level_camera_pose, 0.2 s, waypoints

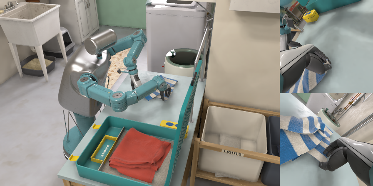R 131 1074 1477, 4 100 6, 54 -7 84, 32, tips 15 23 125, 21 70 126, 4 70 125. L -74 1064 1527, -17 97 18, -64 -25 73, 0, tips 15 -40 123, 21 -52 125, 3 -54 124. Base. Camera 1893, -2 57 82, 100 4 0
R533769619504600506554493584032t500500500i500500500m500500500 L482766632483597518436475573000t500500500i500500500m500500500 B500500500

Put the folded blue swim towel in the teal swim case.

R533770620504600506554493584021t500505500i500495500m500495500 L482766632484597518436476573000t505470484i498520490m501510495 B500499500
